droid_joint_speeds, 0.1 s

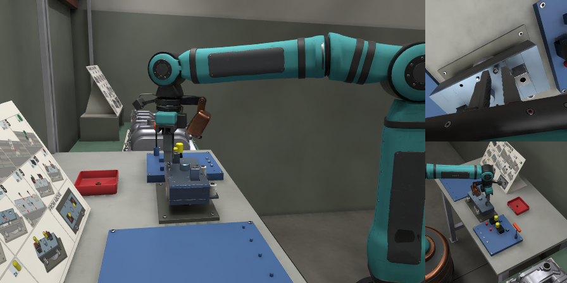R joints 9 -3 99 0 84 170, 622 -91 996, 0 0 -100, 2 -100 0, 18. Camera 450 753 1241, 7 -97 -23, -100 -8 3

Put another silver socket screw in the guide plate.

[0.19, -0.05, -0.08, 0.00, 0.13, -1.24, 0.84]
